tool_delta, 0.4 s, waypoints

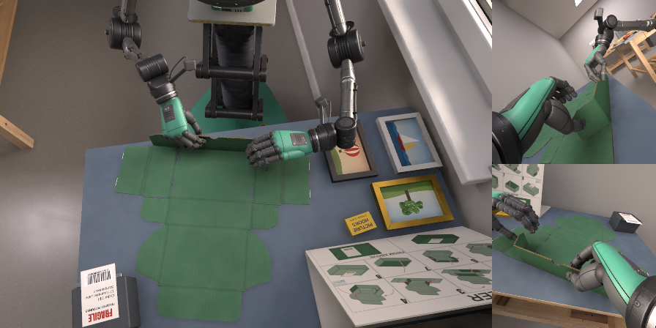R -126 750 398, 50 86 -11, -1 -12 -99, 0, tips 18 38 122, 21 49 124, 8 49 124, -12 48 121, -27 49 110. L 34 730 346, -67 74 -12, 72 68 13, 51, tips 16 -13 124, 21 -79 125, 4 -79 125, -12 -80 122, -28 -82 109. Base. Camera 1626, 0 92 40, 100 0 0

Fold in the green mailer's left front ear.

R496498510502499501500t504537478i498478487m497489494r501494498l500500500 L499466529500500500499t498499500i500500500m500500500r500500500l500500500 B500500500
